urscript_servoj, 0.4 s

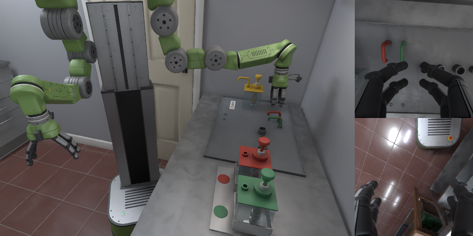R joints 13 -39 71 86 106 163 3, 373 -265 956, 0 0 -100, 0 100 0, 126, tips 18 -74 147, 18 74 147, -18 74 147, -18 -74 147. L joints 77 15 65 22 141 121 -146, 214 723 973, 5 6 -100, 88 -48 1, 22, tips 18 19 147, 18 -19 147, -18 -19 147, -18 19 147. Torso joints 766. Base. Camera 1026 46 1454, -84 18 -52, 21 98 -1
servoj([0.2329, -0.6773, 1.2320, 1.5024, 1.8575, 2.8508, 0.0528]) # right
rq_move(0) # right
set_thumb([0.018, -0.074, 0.147]) # right
set_index([0.018, 0.074, 0.147]) # right
set_middle([-0.018, 0.074, 0.147]) # right
set_ring([-0.018, -0.074, 0.147]) # right
servoj([1.3386, 0.2700, 1.1297, 0.3812, 2.4524, 2.1102, -2.5513]) # left
rq_move(211) # left
set_thumb([0.018, 0.019, 0.147]) # left
set_index([0.018, -0.019, 0.147]) # left
set_middle([-0.018, -0.019, 0.147]) # left
set_ring([-0.018, 0.019, 0.147]) # left
set_torso([0.766])
set_base([0.000, 0.000, 0.0000])

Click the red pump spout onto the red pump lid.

servoj([0.2343, -0.6762, 1.2311, 1.5019, 1.8577, 2.8496, 0.0522]) # right
servoj([1.4793, 0.5151, 0.8046, 0.3226, 2.5876, 1.8750, -2.5878]) # left
rq_move(210) # left
set_base([0.000, 0.000, -0.0004])
